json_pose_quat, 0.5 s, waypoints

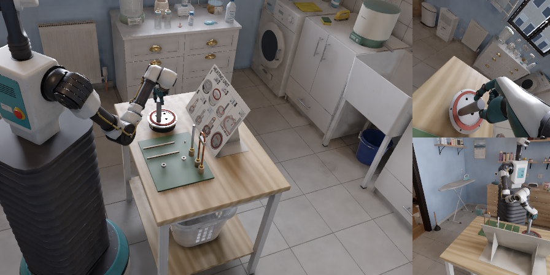R 529 -195 173, 0 0 -100, 72 69 0, 1, tips 1 35 124, 28 58 125, 7 45 70, -10 41 62, -22 41 56. Base. Camera -731 -965 1233, 70 28 -65, 44 -89 9
{"arm": {"position": [0.529, -0.195, 0.173], "rotation": [0.000, -0.391, -0.921, 0.000], "gripper": 0.001, "thumb": [0.001, 0.035, 0.124], "index": [0.028, 0.058, 0.125], "middle": [0.007, 0.045, 0.070], "ring": [-0.010, 0.041, 0.062], "little": [-0.022, 0.041, 0.056]}, "base": [0.000, 0.000, 0.000]}

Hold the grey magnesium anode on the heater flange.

{"arm": {"position": [0.529, -0.196, 0.173], "gripper": 0.000, "thumb": [0.013, 0.040, 0.122], "index": [0.020, 0.053, 0.123], "middle": [0.007, 0.045, 0.069], "little": [-0.021, 0.041, 0.055]}}
